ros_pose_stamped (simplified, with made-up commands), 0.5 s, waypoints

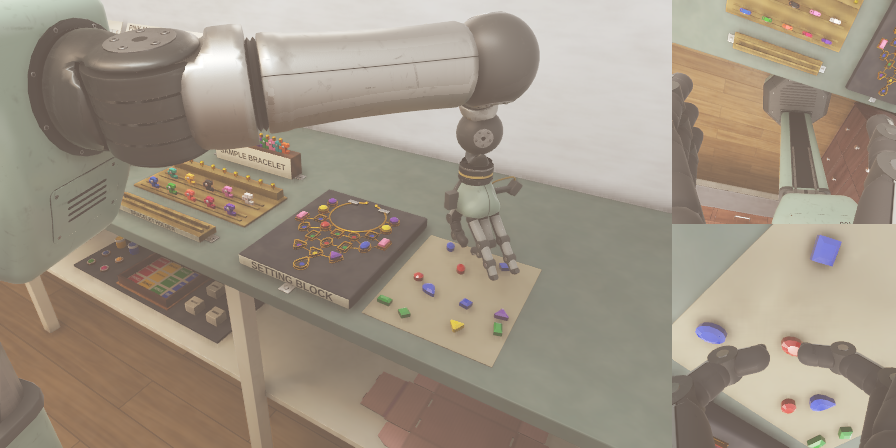R 516 -526 37, -5 -5 -100, -75 -66 7, 19, tips 0 -19 129, 23 101 131, 0 17 130, -23 102 129. L 541 142 495, 0 0 -100, 0 -100 0, 126, tips 0 76 145, 23 -74 147, 0 -74 147, -23 -74 147. Base. Camera -313 -558 589, 80 29 -53, 33 -94 -1
right_pose: {position: {x: 0.5156, y: -0.5258, z: 0.0369}, orientation: {x: 0.911, y: -0.410, z: -0.012, w: 0.035}}
right_gripper: {position: 0.0188}
right_thumb: {thumb_x: 0.0000, thumb_y: -0.0194, thumb_z: 0.1290}
right_index: {index_x: 0.0230, index_y: 0.1007, index_z: 0.1309}
right_middle: {middle_x: 0.0000, middle_y: 0.0171, middle_z: 0.1303}
right_ring: {ring_x: -0.0230, ring_y: 0.1023, ring_z: 0.1290}
left_pose: {position: {x: 0.5414, y: 0.1415, z: 0.4948}, orientation: {x: -1.000, y: 0.000, z: 0.001, w: 0.001}}
left_gripper: {position: 0.1261}
left_thumb: {thumb_x: 0.0000, thumb_y: 0.0757, thumb_z: 0.1449}
left_index: {index_x: 0.0230, index_y: -0.0741, index_z: 0.1465}
left_middle: {middle_x: 0.0000, middle_y: -0.0741, middle_z: 0.1465}
left_ring: {ring_x: -0.0230, ring_y: -0.0741, ring_z: 0.1465}
base: {forward: 0.0000, left: 0.0000, turn_left: 0.000}

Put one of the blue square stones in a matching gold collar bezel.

right_pose: {position: {x: 0.5261, y: -0.5905, z: 0.0203}, orientation: {x: 0.838, y: -0.545, z: -0.015, w: 0.026}}
right_gripper: {position: 0.0187}
right_thumb: {thumb_x: 0.0000, thumb_y: -0.0194, thumb_z: 0.1291}
right_index: {index_x: 0.0230, index_y: 0.1032, index_z: 0.1285}
right_middle: {middle_x: 0.0000, middle_y: 0.0173, middle_z: 0.1302}
right_ring: {ring_x: -0.0230, ring_y: 0.1021, ring_z: 0.1294}
left_pose: {position: {x: 0.5417, y: 0.1414, z: 0.4945}, orientation: {x: -1.000, y: 0.000, z: 0.001, w: 0.000}}
